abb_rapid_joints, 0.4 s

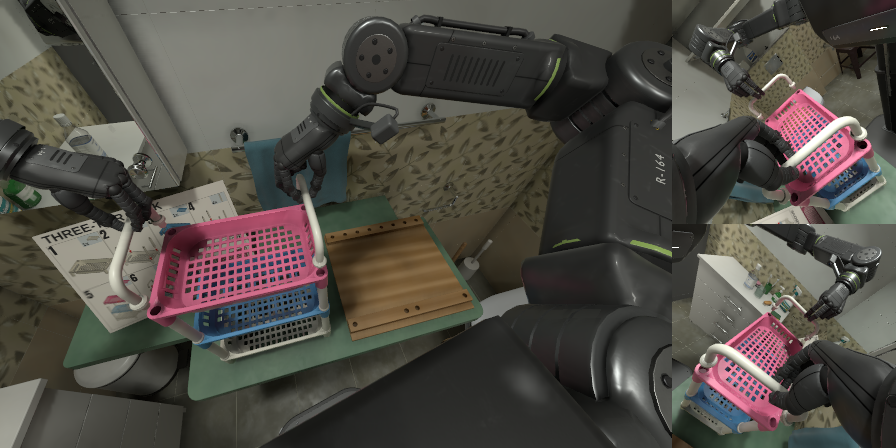R joints 114 57 -95 121 119 -60 -17, 403 -105 443, 0 0 -100, 18 98 0, 8, tips 13 27 105, 20 47 106, 6 48 105, -9 36 47, -18 35 43. L joints 102 53 -85 103 129 -78 -49, 446 141 445, -1 -1 -100, 18 98 -1, 8, tips 13 -28 105, 20 -49 105, 5 -49 105, -9 -36 47, -18 -35 43. Torso joints 846. Base. Head -25 50. Camera 124 -32 711, 58 -27 -77, -42 -91 0
T_ROB_R: MoveAbsJ [113.9,56.9,-95.1,121.4,118.9,-60.4,-17.1], vmax, fine, tool0;
T_ROB_R: g_MoveTo 7.9;
T_ROB_R: Set_thumb [13.1,27.3,104.8];
T_ROB_R: Set_index [19.8,47.2,105.8];
T_ROB_R: Set_middle [5.5,48.4,105.0];
T_ROB_R: Set_ring [-8.6,36.0,47.0];
T_ROB_R: Set_little [-18.1,34.9,42.7];
T_ROB_L: MoveAbsJ [102.5,52.9,-85.1,102.6,128.7,-77.7,-48.7], vmax, fine, tool0;
T_ROB_L: g_MoveTo 7.9;
T_ROB_L: Set_thumb [13.5,-28.2,104.6];
T_ROB_L: Set_index [20.2,-48.8,105.3];
T_ROB_L: Set_middle [5.2,-48.7,105.3];
T_ROB_L: Set_ring [-8.9,-36.0,47.3];
T_ROB_L: Set_little [-18.2,-34.7,42.9];
Set_torso [845.5];
Set_base [0.0,0.0,0.0];
Set_head [-24.6,50.4];

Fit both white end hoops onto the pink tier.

T_ROB_R: MoveAbsJ [113.6,55.5,-96.7,121.1,117.2,-60.9,-14.6], vmax, fine, tool0;
T_ROB_R: g_MoveTo 0.0;
T_ROB_R: Set_thumb [15.0,39.6,100.8];
T_ROB_R: Set_index [18.0,38.4,102.5];
T_ROB_R: Set_middle [5.3,45.1,103.7];
T_ROB_R: Set_ring [-8.9,35.4,46.6];
T_ROB_R: Set_little [-17.5,34.0,43.3];
T_ROB_L: MoveAbsJ [104.5,52.2,-90.2,102.9,128.9,-75.3,-51.0], vmax, fine, tool0;
T_ROB_L: g_MoveTo 0.0;
T_ROB_L: Set_thumb [15.0,-40.8,100.6];
T_ROB_L: Set_index [19.1,-43.2,103.3];
T_ROB_L: Set_middle [4.9,-43.4,103.1];
T_ROB_L: Set_ring [-9.1,-36.2,47.2];
T_ROB_L: Set_little [-17.6,-33.9,43.5];
Set_torso [844.4];
Set_head [-24.5,50.4];
